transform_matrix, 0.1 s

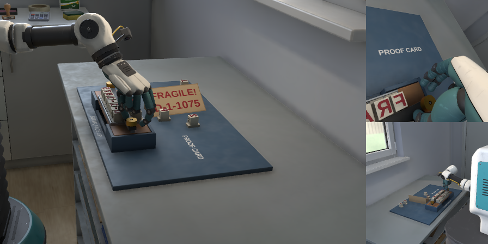R 572 -519 85, 3 1 -100, 76 -65 2, 39, tips 15 19 124, 24 74 126, 6 73 126, -10 40 65, -22 39 59. Base. Camera 474 -1571 548, 18 89 -41, 98 -18 5
matrix: 0.653 0.757 0.028 0.572 0.757 -0.654 0.005 -0.519 0.023 0.018 -1.000 0.085; gripper: 0.039; thumb: 0.015 0.019 0.124; index: 0.024 0.074 0.126; middle: 0.006 0.073 0.126; ring: -0.010 0.040 0.065; little: -0.022 0.039 0.059
base: 0.000 0.000 0.000

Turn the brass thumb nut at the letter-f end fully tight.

matrix: 0.653 0.757 0.028 0.571 0.757 -0.654 0.005 -0.519 0.023 0.018 -1.000 0.085; gripper: 0.037; thumb: 0.015 0.020 0.124; index: 0.023 0.072 0.125; middle: 0.006 0.072 0.126; ring: -0.010 0.040 0.066; little: -0.021 0.039 0.059
